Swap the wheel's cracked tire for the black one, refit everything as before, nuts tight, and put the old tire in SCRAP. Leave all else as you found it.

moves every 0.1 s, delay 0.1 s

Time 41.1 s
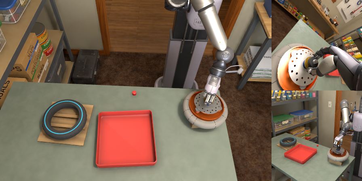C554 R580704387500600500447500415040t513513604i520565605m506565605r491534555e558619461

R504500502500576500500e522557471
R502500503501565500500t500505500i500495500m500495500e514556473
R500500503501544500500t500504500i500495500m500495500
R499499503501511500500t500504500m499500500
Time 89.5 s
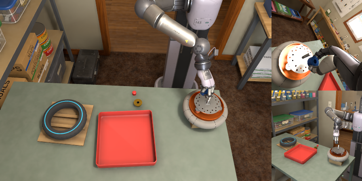C554 R572697392500600500536500407026t513520604i520559605m505558605r492536547e508640461

R441545531500478500500
R442548531500478500500
R443550531500478500500
R444551530500478500500
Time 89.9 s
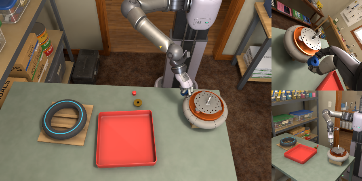C554 R553711401500600500557500418026t513520604i520559605m505558605r492536547e493650473

R444551529500478500500
R447552527500478500500
R451551525500479500500
R462545519499483501500
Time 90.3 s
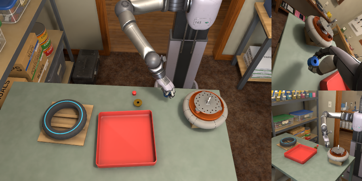C554 R535728410500600501574500433026t513520604i520559605m505558605r492536547e484659485

R474536513499487501500
R487526508
R495519504t501511498i499494499m500494498
R499511502500498500500t500504499i500498499m500498499
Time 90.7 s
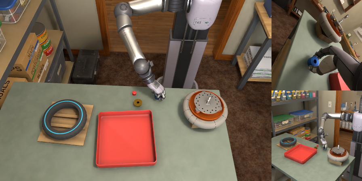C554 R527739414500600500583500444026t513520604i520559605m505558605r492536547e483665488

Rt500499500i500501500m500501500
Rt500498500i500502500m500502500
Rt500497500i500503500m500503500
Rt500496500i500504500m500504500
Rt500495500i500505500m500505500r500499504
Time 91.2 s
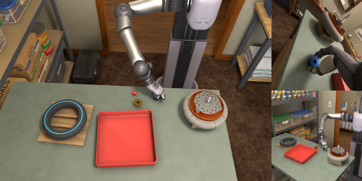C554 R526741414500600500583500445031t512518605i520561605m505561605r492536547e483665487

R501499500
Rt500498500r500499505
Rr500499504
Rr500499504
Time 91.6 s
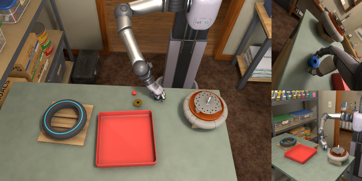C554 R526742414500600500583500445040t512513605i520566605m505565605r492535551e483665487

hold
hold
R501489500
R503478499498499498500
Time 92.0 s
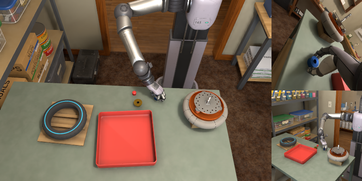C554 R526741414500600500583500445040t512513605i520566605m505566605r492534555e483665487

R510467496494498491500
R519461492488496482500t500505500i500496500m500495500
R529455486483495472500t500512500i500488500m500488500
R537450481479494465500t500512500i500488500m500488500
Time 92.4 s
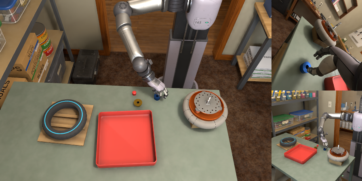C554 R530732412512599493584487447035t512515605i520563605m505563606r492534555e482665490

R543447477476493460500t500503499i500499499m500498499
R546447475476493458500t501508498i499497499m500496498r500500499e506526489
R547450473477493457500t500499500i499500500m500499500r500500501
R547454473478494458500t501504499i500496500m500496499r500500499
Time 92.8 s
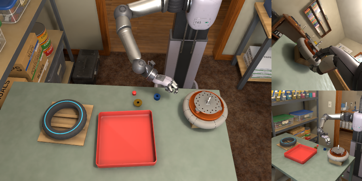C554 R545715405552582474573442463017t513525604i520556605m505554604r492534555e482669490

R542463476482495463500t501507498i500495499m500495499r500500498
R535474480486496470500t501511497i499493499m500494498
R524485487491498480500t499498501i500500501m500501501r500500501
Rt499497502i500502501m500501501
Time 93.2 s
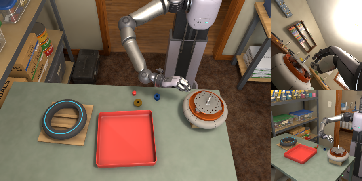C554 R558703397579550465546414480004t514533602i519550604m505549603r492534553e487679482

Rt499493503i501503501m500503502r500500502
Rt500497501m500502501
R501499501
hold
hold
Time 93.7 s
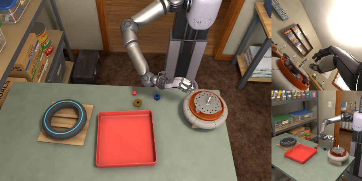C554 R560702396582544464540410482014t513526604i520553605m505553605r492534555e489682479

Re499493498
Re499487495
Re499480493
Re500477491
Re501476490
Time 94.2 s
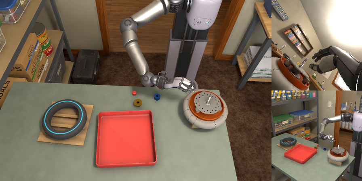C554 R560702396582544464540410482014t513526604i520553605m505553605r492534555e489679478

Re502475490
Re504474488
Re505476488
hold
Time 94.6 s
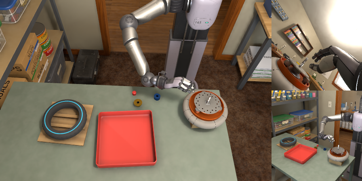C554 R560702396582544464540410482014t513526604i520553605m505553605r492534555e490672475

hold
hold
R502499501e516465480
Re522456474
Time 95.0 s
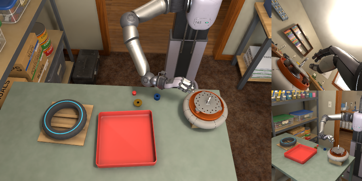C554 R560702396582544464540410482014t513526604i520553605m505553605r492534555e491668473

Re522456476
R497498498
hold
hold
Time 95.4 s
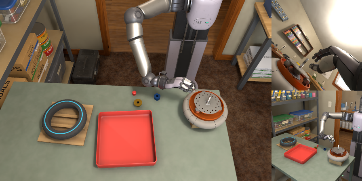C554 R561702396583544465540410482014t513526604i520553605m505553605r492534555e496656466

hold
hold
hold
R504511500499500499500
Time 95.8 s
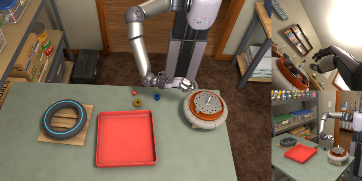C554 R560702396582544464540410482014t513526604i520553605m505553605r492534555e497656466

R506522499
R509530497
R512529496500500499500
R514521495
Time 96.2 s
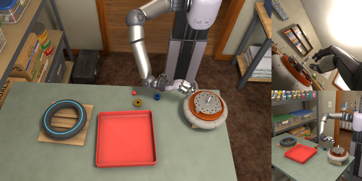C554 R561707396583543464540410483014t513526604i520553605m505553605r492534555e498659464

R515512495
R516505494
R515502495t500504500i500495500m500495500
R512501496t500505500
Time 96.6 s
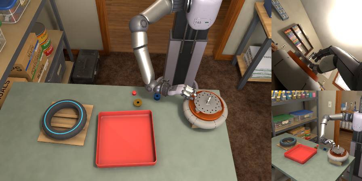C554 R566712394583542464539409483014t513526604i520553605m505553605r492534555e502664460

R507501498t500505500i500494500m500494500
Rt500499500i500494500m500494500
Ri500494500m500494500
R501500501t500505499i499498499m500498499
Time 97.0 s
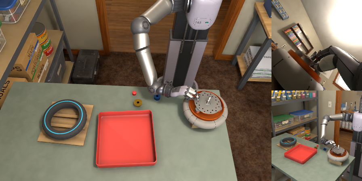C554 R568713393583542464539409483004t513529605i520547606m505546606r492534555e504664459

Rt501514496i498496497m500496497r500500498
Rt502521492i498493495m499493494
Rt502520491i498491495m499491494r500500497
Rt502519492i498491496m499490494
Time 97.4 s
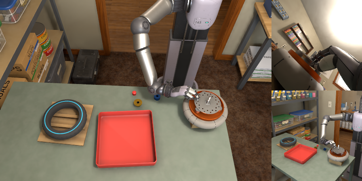C554 R568713393583542464539409483000t513532604i519544605m505545605r492534554e504665459

Rr500500498
R501499500499500499500r500500498
R501497500497500494500r500500498
R501495500495500489500
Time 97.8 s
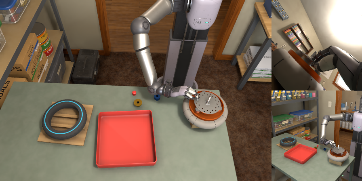C554 R568713393584541464538409483000t512532604i519544604m505545605r492534551e504665459

R501492501493500486500r500500498
R501490501493500486500
R502486500494500487500
R503483500495500488500r500501499
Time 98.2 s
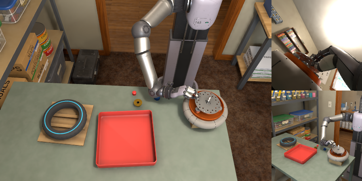C554 R568710392588527462525404490000t512533604i519544604m505544604r492534549e505669458

R504478500495500488500
R505474499494500487500
R505467499495500489500r500501499
R504461500496500492500
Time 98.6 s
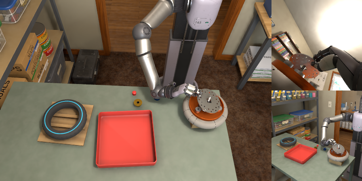C554 R569703392591513461511401495000t512534603i519544605m505544605r492535548e505672458

R502455501497500495500e492479504
R501455502498500496500t502515494i498490496m499489494r500501499
R501466502
R501480502
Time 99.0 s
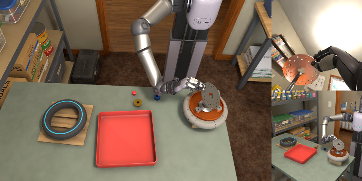C554 R570690392592506460505400498000t512535603i520545605m504545605r492536547e504667459

hold
hold
hold
hold
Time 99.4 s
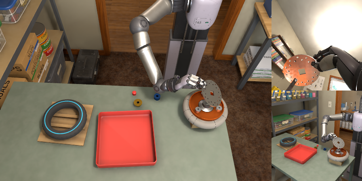C554 R570687392592505460505400498000t512535603i520545605m502545605r492536547e502664460

R499488502500500501500
R496478504501501502500
R490472507501501503500
R484474511501502504500t502515494i497489495
